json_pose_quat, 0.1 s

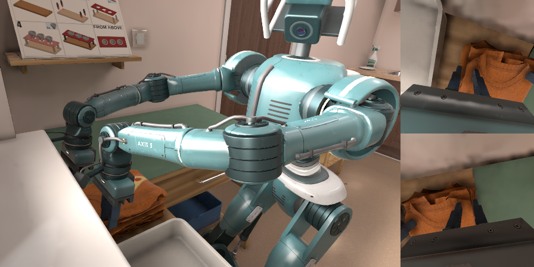R 625 -128 73, 17 11 -98, 32 -95 -5, 26. L 553 26 73, 16 2 -99, 30 -95 3, 26. Base. Camera 585 549 516, -40 -83 -39, -91 41 7
{"right": {"position": [0.625, -0.128, 0.073], "rotation": [0.039, -0.982, -0.160, -0.091], "gripper": 0.026}, "left": {"position": [0.553, 0.026, 0.073], "rotation": [0.003, 0.985, 0.155, 0.081], "gripper": 0.026}, "base": [0.000, 0.000, 0.000]}

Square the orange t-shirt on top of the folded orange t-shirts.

{"right": {"position": [0.625, -0.128, 0.069], "rotation": [0.033, -0.982, -0.161, -0.093]}, "left": {"position": [0.555, 0.023, 0.071], "rotation": [-0.003, 0.985, 0.155, 0.079]}}
